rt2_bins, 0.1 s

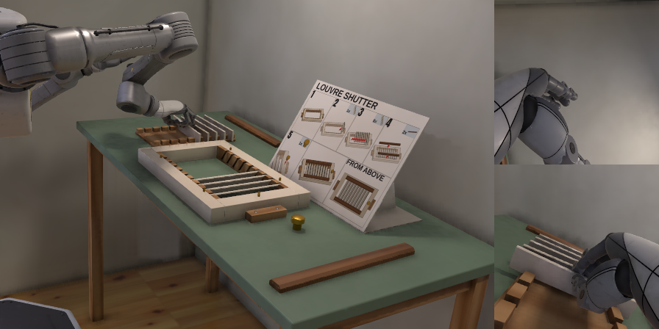R 646 146 29, 46 18 -87, 89 -11 44, 0, tips 22 66 122, 26 78 137, 7 77 137, -11 43 72. L 517 284 298, 47 -69 56, -85 -52 8, 104, tips 9 10 133, 25 -112 135, 6 -113 135, -11 -113 131. Base. Camera -189 -1518 577, 52 79 -33, 84 -53 8

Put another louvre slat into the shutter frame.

0 128 127 139 128 128 126 255 128 128 128 128 128 128 128 128 128 128 128 128 128 128 128 128 128 128 0 128 128 128 128 128 128 128 128 128 128 128 128 128 128 128
